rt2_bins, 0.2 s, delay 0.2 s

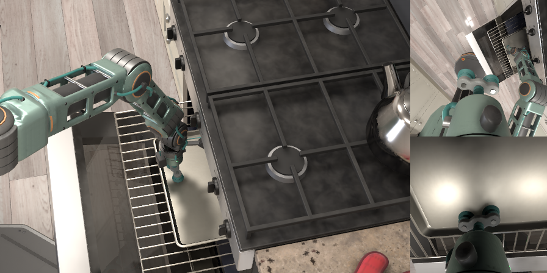R 521 -337 560, 1 -3 -100, -61 -79 2, 40. L 487 -17 1181, 0 0 -100, 0 -100 0, 40. Camera -320 -877 2116, 52 27 -81, 50 -87 2

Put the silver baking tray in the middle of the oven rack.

0 118 140 141 128 128 128 0 128 128 128 128 128 128 0
